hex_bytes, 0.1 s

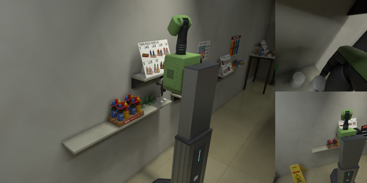R 259 759 1916, -8 99 12, 11 -11 99, 17, tips 15 24 124, 15 67 125, 7 44 64, -10 42 57. Base. Camera 844, 1 36 93, 100 -2 0

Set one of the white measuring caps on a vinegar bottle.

80671576F8177F67F8FC8800800800800800800800800800800800800800800800
